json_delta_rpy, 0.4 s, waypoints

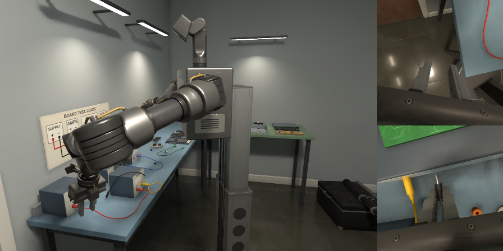R 476 -352 43, 28 -11 -96, -36 -93 0, 11. L 500 231 166, 20 -21 -96, -72 -70 0, 30. Base. Camera 237 983 630, -13 -97 -22, -99 14 -1

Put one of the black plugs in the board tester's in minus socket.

{"right": {"position": {"x": 10.5, "y": -3.3, "z": 0.1}, "rotation": {"roll": 0.0, "pitch": -0.1, "yaw": 0.1}, "grip": 0.00}, "left": {"position": {"x": 0.0, "y": -0.1, "z": 0.0}}}
